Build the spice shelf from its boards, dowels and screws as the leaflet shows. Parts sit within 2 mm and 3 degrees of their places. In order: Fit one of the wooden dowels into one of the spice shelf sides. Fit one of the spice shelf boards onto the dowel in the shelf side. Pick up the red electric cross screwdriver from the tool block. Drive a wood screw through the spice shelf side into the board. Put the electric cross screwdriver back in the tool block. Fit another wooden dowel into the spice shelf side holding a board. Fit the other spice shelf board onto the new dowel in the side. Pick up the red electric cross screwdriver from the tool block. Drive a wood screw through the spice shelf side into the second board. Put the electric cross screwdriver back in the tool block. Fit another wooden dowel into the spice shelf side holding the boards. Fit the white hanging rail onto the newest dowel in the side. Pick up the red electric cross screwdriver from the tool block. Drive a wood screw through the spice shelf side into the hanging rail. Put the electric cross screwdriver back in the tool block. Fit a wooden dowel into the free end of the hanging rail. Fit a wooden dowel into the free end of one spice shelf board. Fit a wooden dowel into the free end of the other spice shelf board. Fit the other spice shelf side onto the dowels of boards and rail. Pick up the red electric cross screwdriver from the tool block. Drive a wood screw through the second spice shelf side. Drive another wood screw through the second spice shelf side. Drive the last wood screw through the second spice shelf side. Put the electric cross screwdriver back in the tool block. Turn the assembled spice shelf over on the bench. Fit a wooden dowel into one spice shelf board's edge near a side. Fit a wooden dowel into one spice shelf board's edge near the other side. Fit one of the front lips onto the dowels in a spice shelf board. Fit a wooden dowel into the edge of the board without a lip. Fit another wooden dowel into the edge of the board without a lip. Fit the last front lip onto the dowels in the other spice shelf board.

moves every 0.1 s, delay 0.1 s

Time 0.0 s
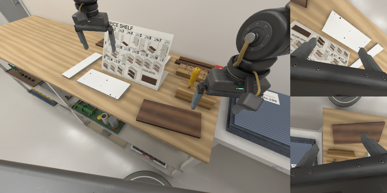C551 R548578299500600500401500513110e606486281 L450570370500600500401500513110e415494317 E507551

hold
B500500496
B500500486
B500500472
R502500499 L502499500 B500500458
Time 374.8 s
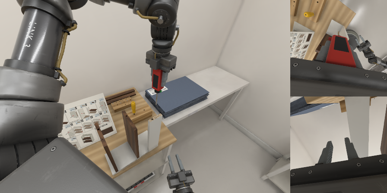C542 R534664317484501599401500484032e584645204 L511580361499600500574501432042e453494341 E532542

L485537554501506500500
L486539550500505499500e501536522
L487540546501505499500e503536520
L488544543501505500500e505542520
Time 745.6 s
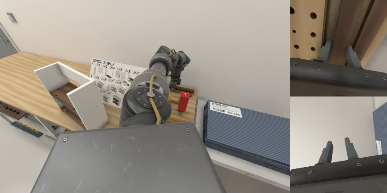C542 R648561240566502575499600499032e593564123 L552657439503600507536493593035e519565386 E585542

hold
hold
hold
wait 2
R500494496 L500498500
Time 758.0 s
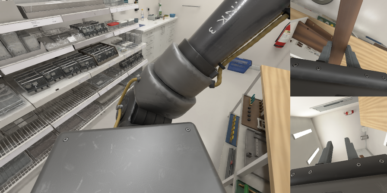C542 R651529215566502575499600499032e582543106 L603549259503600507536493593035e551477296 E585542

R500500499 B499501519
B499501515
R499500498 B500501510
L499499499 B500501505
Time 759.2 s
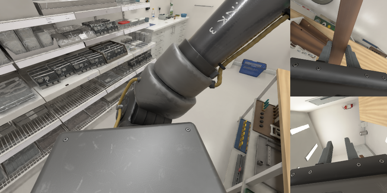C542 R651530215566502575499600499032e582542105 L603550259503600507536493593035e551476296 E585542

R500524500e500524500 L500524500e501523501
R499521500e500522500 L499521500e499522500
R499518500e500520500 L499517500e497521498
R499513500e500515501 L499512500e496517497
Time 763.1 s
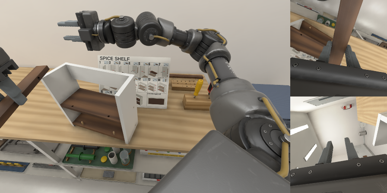C542 R426529365401502515502600500032e555543366 L417555303497599510400498496035e404479234 E462542

L511534511522529496500e453525484
L512535511524530498500e456528486
L513536511525530500500e459532490
L512535511525528502500e462536494
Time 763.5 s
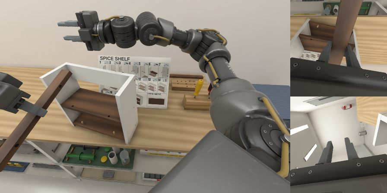C542 R426529365401502515502600500032e556543367 L421569308511592537407496536035e385489229 E462542

L511534510526526503500e464541497
L510533510527525505500
L510533510527524507500
L510533510528522509500
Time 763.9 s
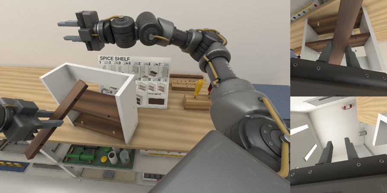C542 R426529365401502515502600500032e556543367 L426585313526572564430469564035e367511228 E462542

L510532509529520510500
L510532508530518511500e472582496
L509532508530516512500
L509531508530514513500
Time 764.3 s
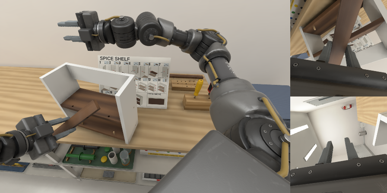C542 R426529365401502515502600500032e556543366 L431598317536548580454435560035e356542227 E462542

L508531508531512514500
L507531507532509515500
L507531507532507515500e512586486
L507531506532505515500e519574492
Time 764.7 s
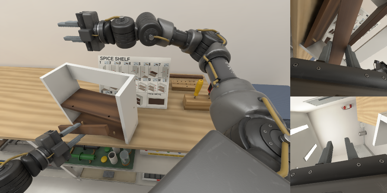C542 R426529365401502515502600500032e556543367 L434609319541524588474410536035e355571222 E462542

L508530506532504515500
L507525504527502513500
L505518502519500509500
L503509501511500505500
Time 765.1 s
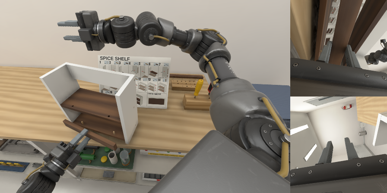C542 R426529365401502515502600500032e556543366 L436619322544496590494400499035e363597220 E462542

hold
hold
L502500503499500500500
L504500507
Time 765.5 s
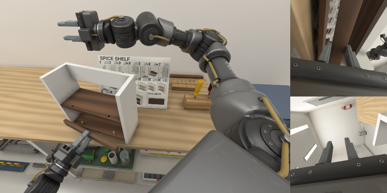C542 R426529365401502515502600500032e556543367 L437621322544492589497400493035e365601220 E462542

L505499512499499501500
L505500515
L505500516
L504499515
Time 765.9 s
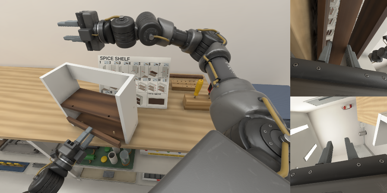C542 R426529365401502515502600500032e556543367 L439621327544493590498400494035e367601224 E462542

L501499511
L499499505
L499500501
hold
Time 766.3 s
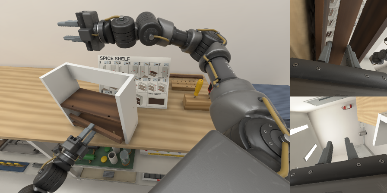C542 R426529365401502515502600500032e556543367 L439621331543493590498400494035e368602227 E462542

L500500500
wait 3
L499499500
L498499500
L497500501
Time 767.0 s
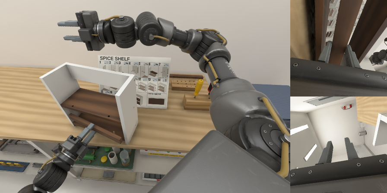C542 R426529365401502515502600500032e556543367 L439621331543493590498400494035e368602227 E462542

L497500501
hold
L498499500
L497499501
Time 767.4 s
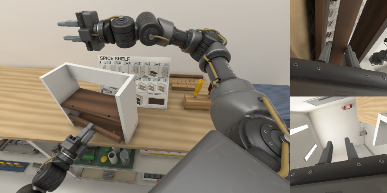C542 R426529365401502515502600500032e556543367 L438621331544494590498400494035e368601227 E462542

L496499501500500500500e498496502
L500500500
hold
hold
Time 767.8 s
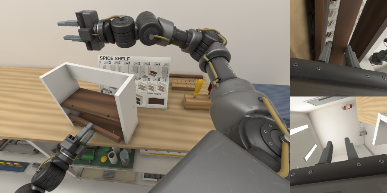C542 R426529365401502515502600500032e555542366 L438621331544494590498400494035e368600228 E462542

hold
hold
hold
L501499501500499500500
L501499503500497500500
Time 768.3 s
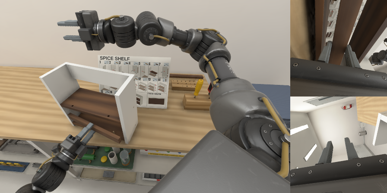C542 R426528365401502515502600500032e555542367 L438621331544494590498400494035e368600228 E462542

L502499505500495500500
L503499507500494500500
L503499508500494500500
L503500507500494500500
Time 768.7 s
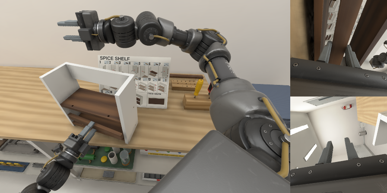C542 R426529365401502515502600500032e555542366 L439620334536494593498400494035e371603230 E462542

L502500506500494500500
L502499505500495500500
L502499503
L501500502500499500500
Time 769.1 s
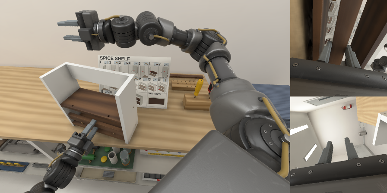C542 R426529365401502515502600500032e555542366 L440620336530494595499400494035e373606231 E462542

hold
hold
hold
hold
hold
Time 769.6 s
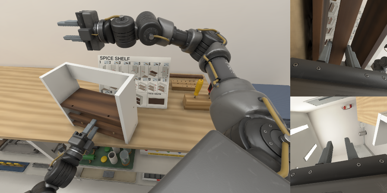C542 R426529365401502515502600500032e556542366 L440621336530494595499400494035e374606231 E462542

L500499499
hold
hold
hold
